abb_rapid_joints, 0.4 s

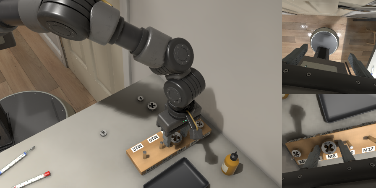R joints -47 130 -5 72 -37 41 12, 465 -689 37, 0 0 -100, -99 -14 0, 50. L joints 147 2 -89 106 -71 55 -156, 317 -14 334, 0 0 -100, 0 -100 0, 110. Torso joints 549. Camera 180 -1054 730, 29 60 -75, 90 -43 0
T_ROB_R: MoveAbsJ [-47.4,130.0,-5.0,71.9,-37.0,41.2,11.7], vmax, fine, tool0;
T_ROB_R: g_MoveTo 49.9;
T_ROB_L: MoveAbsJ [147.5,2.5,-89.2,105.9,-70.7,55.3,-156.0], vmax, fine, tool0;
T_ROB_L: g_MoveTo 110.0;
Set_torso [549.1];

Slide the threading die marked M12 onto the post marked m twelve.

T_ROB_R: MoveAbsJ [-47.3,129.9,-5.0,72.1,-37.0,41.0,11.7], vmax, fine, tool0;
T_ROB_R: g_MoveTo 9.9;
